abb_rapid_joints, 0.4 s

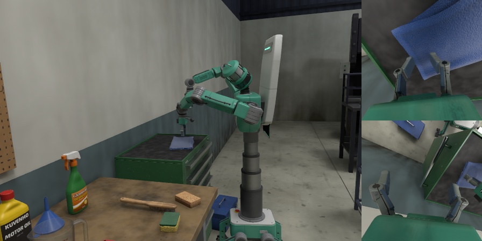R joints 158 39 20 102 -45 -73 24, 467 -401 272, 0 0 -100, 0 100 0, 116. L joints 112 -17 57 62 -51 -68 56, 503 -128 101, 0 0 -100, 16 99 0, 36. Torso joints 361. Base. Camera 213 2010 594, 14 -97 -17, -99 -13 -5
T_ROB_R: MoveAbsJ [158.4,39.1,19.7,102.1,-45.0,-72.7,24.2], vmax, fine, tool0;
T_ROB_R: g_MoveTo 115.7;
T_ROB_L: MoveAbsJ [112.0,-17.1,57.0,62.3,-50.6,-68.5,55.9], vmax, fine, tool0;
T_ROB_L: g_MoveTo 36.2;
Set_torso [361.0];
Set_base [0.0,0.0,0.0];

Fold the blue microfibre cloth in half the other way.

T_ROB_R: MoveAbsJ [158.4,39.1,19.7,102.0,-45.0,-72.7,24.2], vmax, fine, tool0;
T_ROB_L: MoveAbsJ [111.0,-17.2,56.4,62.0,-50.5,-67.9,56.0], vmax, fine, tool0;
Set_base [-0.1,-0.1,0.0];
